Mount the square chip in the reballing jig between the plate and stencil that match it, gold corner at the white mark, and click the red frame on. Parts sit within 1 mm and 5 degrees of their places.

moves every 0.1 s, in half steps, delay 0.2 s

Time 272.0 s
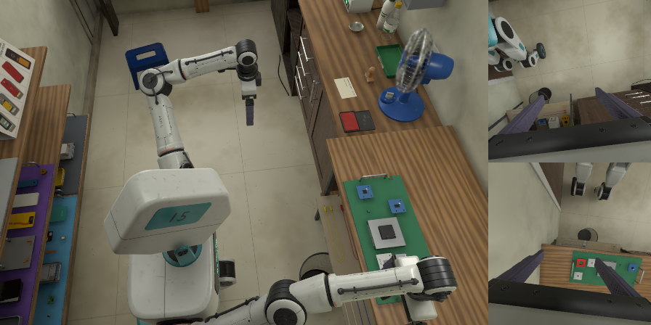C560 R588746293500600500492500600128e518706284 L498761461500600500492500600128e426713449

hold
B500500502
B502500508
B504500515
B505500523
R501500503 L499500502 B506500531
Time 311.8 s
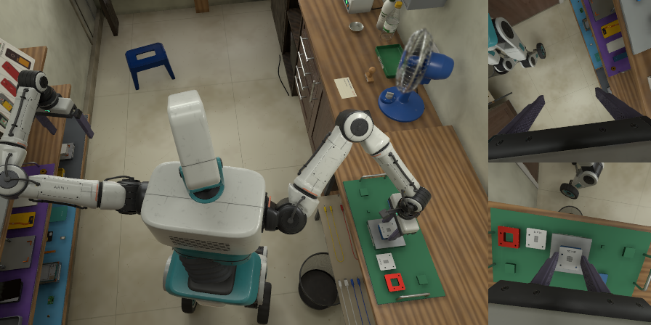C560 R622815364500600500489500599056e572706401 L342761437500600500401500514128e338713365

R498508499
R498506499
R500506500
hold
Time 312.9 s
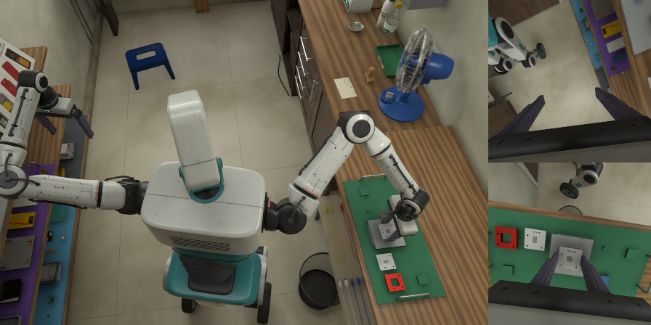C560 R622817363500600500489500599056e573707401 L342761437500600500401500514128e338713365

R500500500
hold
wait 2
R500492500
R501484498500502500500
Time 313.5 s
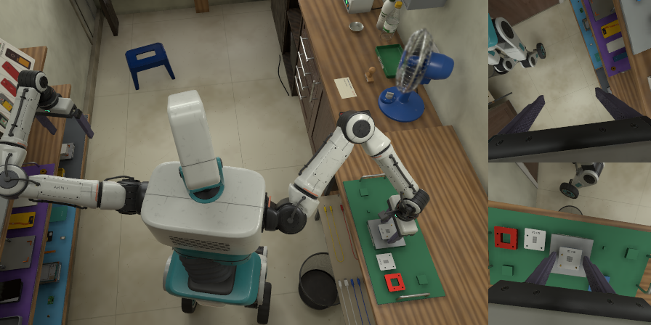C560 R622818363500600500489500599068e573707401 L342761437500600500401500514128e338713365

R500478491500510500500
R499476479500522500500
R499484454500548500500e514502489
R501494428500574500500e532512481
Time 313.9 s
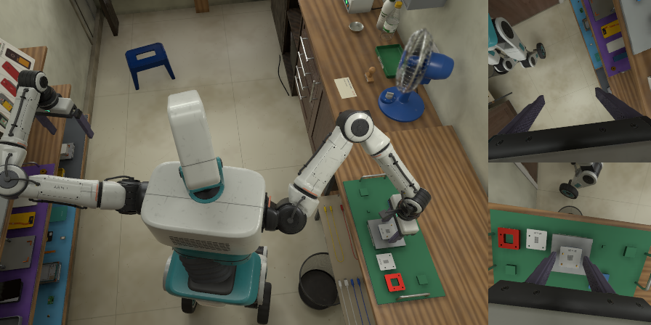C560 R622814362500600500494500600068e572706401 L342761437500600500401500514128e338713365

R501500411500590500500e544522475
R499500405500598500500e547526470
R499502405500598500500e549532465
R500508408500596500500e552536459
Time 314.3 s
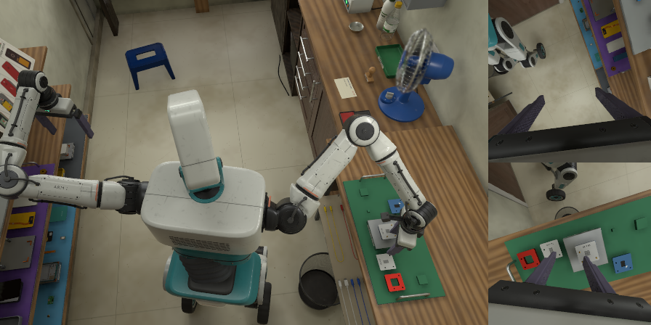C560 R621812346500600500550500587068e580710395 L343761437500600500401500514128e338713365

R501518411500592500500e552536455
R501528420498584499500e547536452
R500528444498558499500
R499520470498530499500
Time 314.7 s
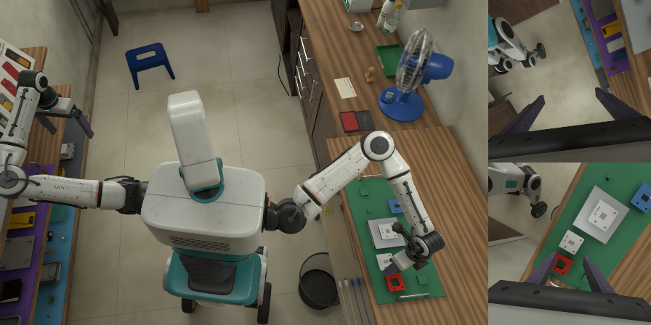C560 R621815326500600501595500532068e591718385 L342761437500600500401500514128e338713365

R501510489500512500500
hold
hold
hold
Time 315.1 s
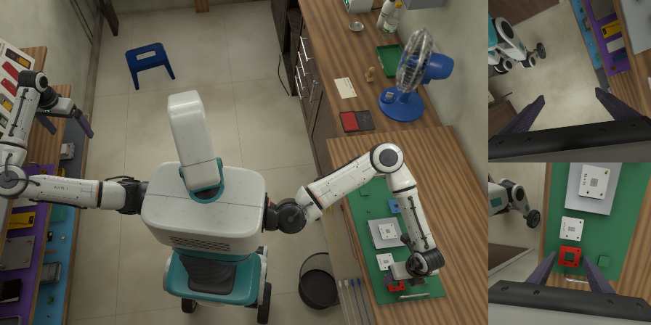C560 R621819320500600501599500511068e594720382 L342761437500600500401500514128e338713365

hold
R500508500
R498516499
R498516499
R500514500
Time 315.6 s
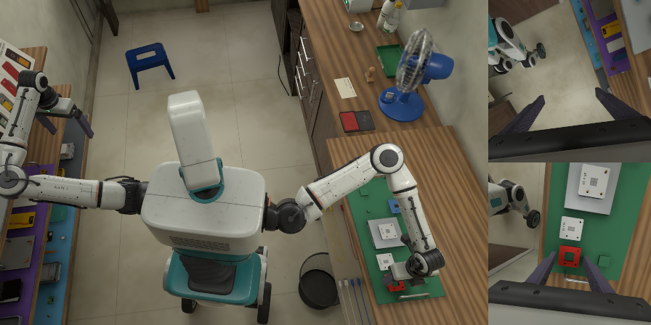C560 R621820320500600501599500511068e594720382 L342761437500600500401500514128e338713365

R500512500
R500510500
hold
hold
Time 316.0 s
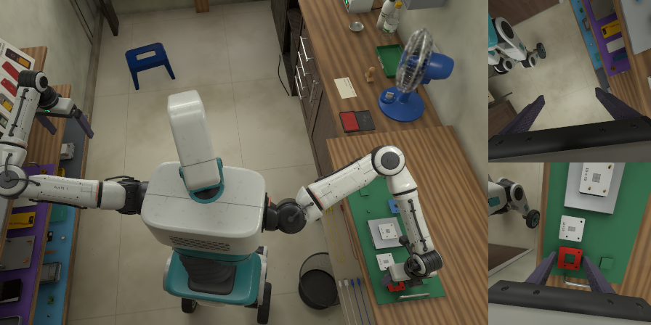C560 R621823320500600500599500511068e595721381 L342761437500600500401500514128e338713365

hold
R500500500500500500480
hold
hold
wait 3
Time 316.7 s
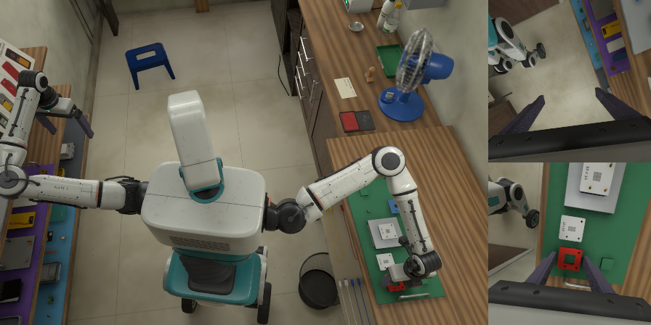C560 R621823320500600500599500511056e595721381 L342761437500600500401500514128e338713365

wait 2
R500490500
R501478507
R501466534
R500458561
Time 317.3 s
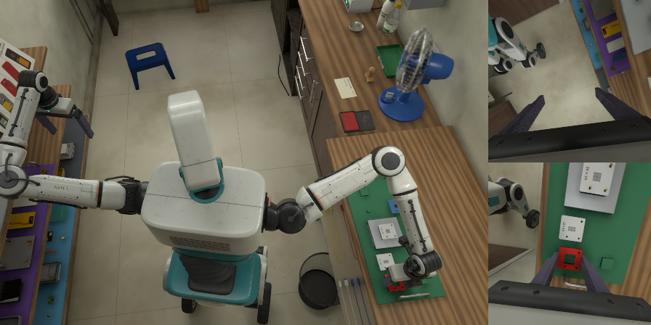C560 R621822320500600500599500511055e594721382 L343761437500600500401500514128e338713365

R499464585
R499476603e442482569
R501488608e440486566
R501496608e441494558
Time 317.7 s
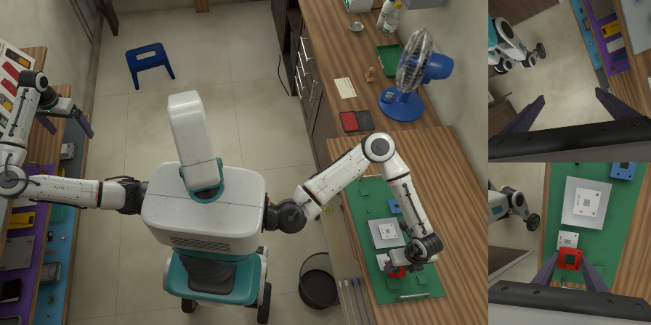C560 R621815332500600500599500511055e587717392 L342761437500600500401500514128e338713365

R500502601e447502551
R502506589e454504542
R502508557e472504524
R502506528e488502510
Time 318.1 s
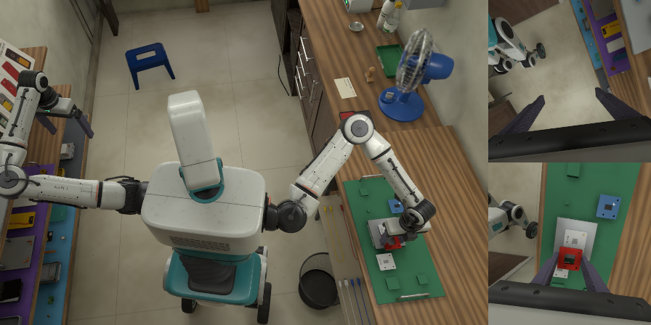C560 R621814358500600500599500511055e572717408 L342761437500600500401500514128e338713365

Re497498501
hold
hold
hold
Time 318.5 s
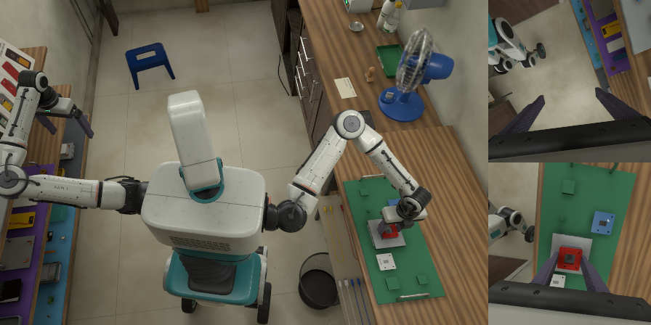C560 R622815364500600500599500511055e570717409 L343761437500600500401500514128e338713365

hold
hold
R500500500
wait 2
R500502500
R502504501
R502506501
R499506502
